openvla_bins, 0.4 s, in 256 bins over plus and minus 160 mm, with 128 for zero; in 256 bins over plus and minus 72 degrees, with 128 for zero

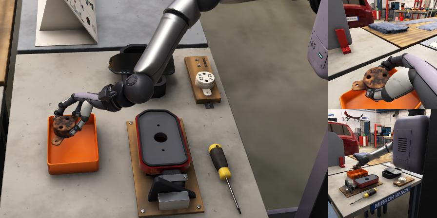R -233 36 1259, -61 79 5, -66 -54 52, 47, tips 13 9 105, 20 68 106, 5 69 105, -9 36 47. Base. Camera 969, 6 -74 -67

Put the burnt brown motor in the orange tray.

126 155 152 128 128 128 103 128 128 128 128 128 128 128 128 128 128 128 128 128 128 128
